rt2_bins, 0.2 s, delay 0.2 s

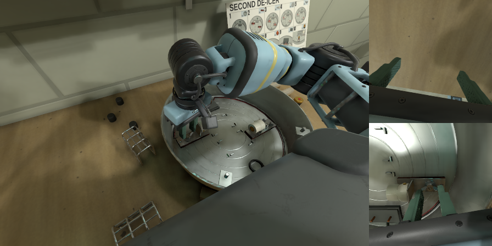R 419 -152 55, 1 0 -100, -27 96 0, 28. L 342 412 149, 0 -1 -100, 0 -100 1, 110. Base. Head -26 52. Camera 192 -33 414, 56 -27 -78, -43 -90 0

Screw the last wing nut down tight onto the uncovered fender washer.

0 128 128 128 127 128 217 189 128 128 128 128 128 128 0 128 128 128 128 128
